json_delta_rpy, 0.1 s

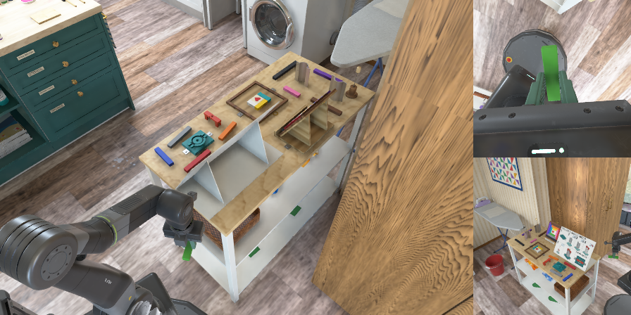R 296 64 946, 0 -1 -100, 71 -71 1, 21. Base. Camera 181 -428 1949, 33 54 -78, 82 -57 -4

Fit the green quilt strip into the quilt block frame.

{"arm": {"grip": 0.13}, "base": {"forward": -9.3, "left": 17.0, "turn_left": -1.5}}
